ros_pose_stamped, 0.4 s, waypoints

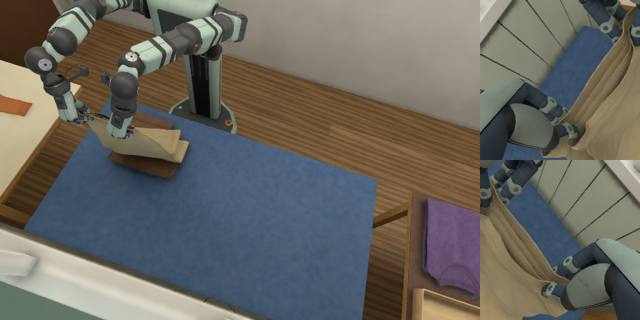R 638 -75 397, -35 15 -92, 92 25 -31, 0, tips 13 31 104, 18 43 106, 4 43 106, -11 39 102. L 640 48 398, -35 -9 -93, -92 23 33, 0, tips 13 -30 105, 18 -42 106, 4 -42 106, -11 -39 102. Base. Camera 983 473 1175, -42 -6 -91, -30 95 7
right_pose: {position: {x: 0.6384, y: -0.0754, z: 0.3965}, orientation: {x: -0.612, y: -0.767, z: 0.052, w: 0.187}}
right_gripper: {position: 0.0000}
right_thumb: {thumb_x: 0.0130, thumb_y: 0.0314, thumb_z: 0.1043}
right_index: {index_x: 0.0184, index_y: 0.0432, index_z: 0.1058}
right_middle: {middle_x: 0.0044, middle_y: 0.0433, middle_z: 0.1061}
right_ring: {ring_x: -0.0108, ring_y: 0.0385, ring_z: 0.1019}
left_pose: {position: {x: 0.6403, y: 0.0484, z: 0.3983}, orientation: {x: 0.615, y: -0.766, z: -0.078, w: 0.169}}
left_gripper: {position: 0.0000}
left_thumb: {thumb_x: 0.0127, thumb_y: -0.0303, thumb_z: 0.1048}
left_index: {index_x: 0.0179, index_y: -0.0424, index_z: 0.1056}
left_middle: {middle_x: 0.0041, middle_y: -0.0420, middle_z: 0.1060}
left_ring: {ring_x: -0.0109, ring_y: -0.0387, ring_z: 0.1024}
base: {forward: 0.0000, left: 0.0000, turn_left: 0.000}

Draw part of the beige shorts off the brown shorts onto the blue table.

right_pose: {position: {x: 0.6257, y: -0.0862, z: 0.4044}, orientation: {x: -0.612, y: -0.768, z: 0.042, w: 0.183}}
right_thumb: {thumb_x: 0.0185, thumb_y: 0.0709, thumb_z: 0.0796}
right_index: {index_x: 0.0146, index_y: 0.0162, index_z: 0.0908}
right_middle: {middle_x: 0.0041, middle_y: 0.0293, middle_z: 0.0977}
right_ring: {ring_x: -0.0107, ring_y: 0.0382, ring_z: 0.1017}
left_pose: {position: {x: 0.6274, y: 0.0386, z: 0.4071}, orientation: {x: 0.615, y: -0.767, z: -0.078, w: 0.165}}
left_thumb: {thumb_x: 0.0193, thumb_y: -0.0706, thumb_z: 0.0794}
left_index: {index_x: 0.0149, index_y: -0.0180, index_z: 0.0913}
left_middle: {middle_x: 0.0042, middle_y: -0.0285, middle_z: 0.0979}
left_ring: {ring_x: -0.0108, ring_y: -0.0386, ring_z: 0.1023}
base: {forward: -0.0013, left: -0.0015, turn_left: -0.001}
